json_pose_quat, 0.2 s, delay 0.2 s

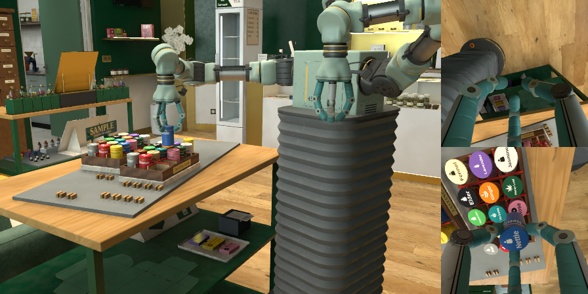R 525 -333 193, -1 0 -100, 26 96 -1, 38, tips 0 -27 146, 23 14 146, -23 14 146. L 399 255 291, 0 0 -100, 85 53 0, 26, tips 0 21 147, 18 -10 147, -18 -11 147. Base. Camera 1311 911 470, -62 -75 -23, -77 64 0
{"right": {"position": [0.525, -0.333, 0.193], "rotation": [0.002, -0.133, -0.991, 0.003], "gripper": 0.038, "thumb": [0.000, -0.027, 0.146], "index": [0.023, 0.014, 0.146], "middle": [-0.023, 0.014, 0.146]}, "left": {"position": [0.399, 0.255, 0.291], "rotation": [0.001, -0.483, -0.876, 0.001], "gripper": 0.026, "thumb": [0.000, 0.021, 0.147], "index": [0.018, -0.010, 0.147], "middle": [-0.018, -0.011, 0.147]}, "base": [0.000, 0.000, 0.000]}

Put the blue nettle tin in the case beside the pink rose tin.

{"right": {"position": [0.551, -0.307, 0.182], "rotation": [-0.002, -0.130, -0.992, -0.001], "gripper": 0.023, "thumb": [0.000, -0.012, 0.141], "index": [0.004, 0.003, 0.137], "middle": [-0.005, 0.003, 0.138]}, "left": {"position": [0.398, 0.255, 0.291], "middle": [-0.018, -0.011, 0.146]}}
